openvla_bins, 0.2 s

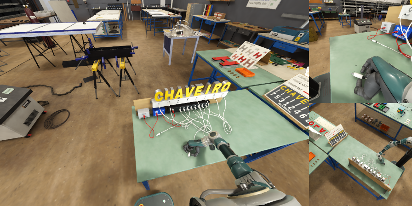R 249 373 750, -29 92 26, -86 -37 35, 11, tips 17 28 106, 17 65 108, 7 44 74, -10 40 66, -21 39 60. Base. Head -11 46. Camera 796, 0 -70 -72

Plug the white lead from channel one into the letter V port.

128 128 128 128 128 128 26 128 130 128 129 125 128 128 128 128 128 128 128 128 128 128 128 128 128 128 128
